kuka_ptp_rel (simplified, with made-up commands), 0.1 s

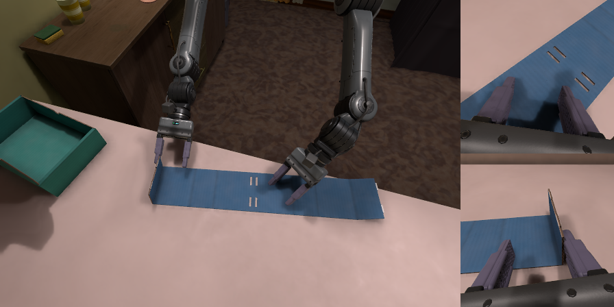R joints -8 -9 11 72 -6 4 162, 518 -246 43, 92 -5 -39, 0 -99 13, 67. L joints 19 -5 9 45 -36 -31 148, 575 72 21, 46 -55 -70, -77 -64 0, 61. Torso joints 611. Base. Camera 856 -46 641, -53 -5 -84, -8 100 0

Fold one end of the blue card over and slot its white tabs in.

R: PTP_REL {A1 0.50, A2 -0.09, A3 2.08, A4 -0.34, A5 -2.02, A6 -0.14, A7 -0.50}
R: GRIP(27.0)
L: PTP_REL {A1 0.01, A2 -0.02, A3 0.00, A4 0.07, A5 0.00, A6 -0.06, A7 0.04}
